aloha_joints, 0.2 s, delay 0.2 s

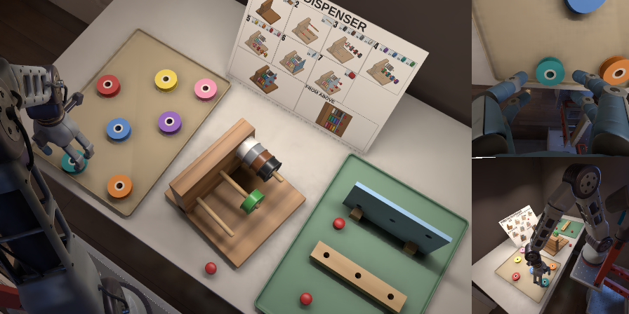R joints -51 23 125 10 40 126, 540 335 72, -16 -2 -99, 11 -99 0, 65, tips 19 -41 146, 18 41 146, -18 41 146, -18 -41 146. Torso joints 342. Base. Camera 414 -245 1124, 30 22 -93, 57 -82 -1
[-0.888, 0.402, 2.175, 0.178, 0.690, 2.201, 0.52, 0.019, -0.041, 0.146, 0.018, 0.041, 0.146, -0.018, 0.041, 0.146, -0.018, -0.041, 0.146, 0.342, 0.000, 0.000, 0.000]

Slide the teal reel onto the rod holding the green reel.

[-0.888, 0.421, 2.183, 0.188, 0.662, 2.188, 0.45, 0.019, -0.036, 0.146, 0.018, 0.036, 0.146, -0.018, 0.036, 0.146, -0.018, -0.036, 0.146, 0.342, 0.000, 0.000, 0.000]
